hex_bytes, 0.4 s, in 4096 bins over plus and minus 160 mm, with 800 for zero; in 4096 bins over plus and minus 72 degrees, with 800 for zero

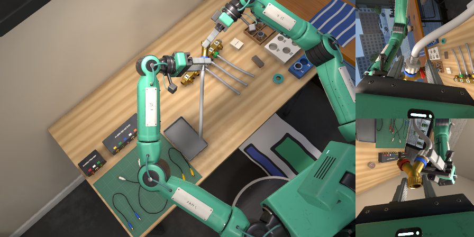R -1 969 653, -68 47 -56, -4 -79 -61, 33. L -11 992 583, 89 41 21, -43 90 10, 50. Camera 2332, -10 93 36, 99 11 0

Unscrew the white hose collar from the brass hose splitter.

8038047FF800800800FFF7F78067E92C37FF9B88BE
